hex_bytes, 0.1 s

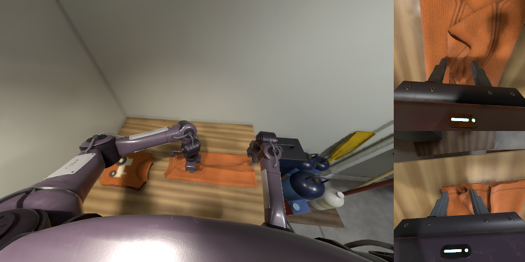R 305 688 325, 0 100 0, -9 0 -100, 43. L -26 682 286, 0 100 0, 8 0 100, 50. Base. Head 5 52. Camera 1154, 0 79 61, 100 0 0

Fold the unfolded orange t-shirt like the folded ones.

7FF7E67EF79B7FA8009AC81E84C7E88738058008B5800800800800800
